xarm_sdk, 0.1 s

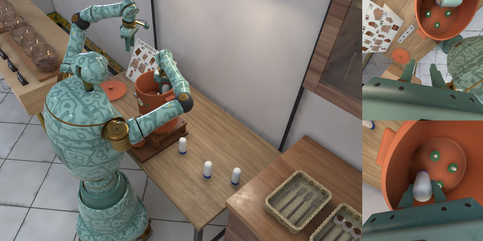R 487 -27 352, 0 0 -100, -71 71 0, 42. L 410 158 569, -7 10 -99, -85 -52 0, 39. Base. Camera -256 -1067 1429, 44 54 -72, 77 -64 -1
right.set_servo_cartesian([487.3, -27.4, 351.8, -179.9, -0.1, -135.1])
right.set_gripper_position(321)
left.set_servo_cartesian([410.3, 157.9, 569.3, 179.9, 6.9, -58.4])
left.set_gripper_position(303)
base.move(0.0, 0.0, 0.0)

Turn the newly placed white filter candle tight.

right.set_servo_cartesian([486.4, -27.5, 352.3, -180.0, 0.3, -136.2])
right.set_gripper_position(275)
left.set_servo_cartesian([410.1, 157.6, 569.4, 179.9, 6.9, -58.3])
base.move(0.0, 0.1, 0.0)
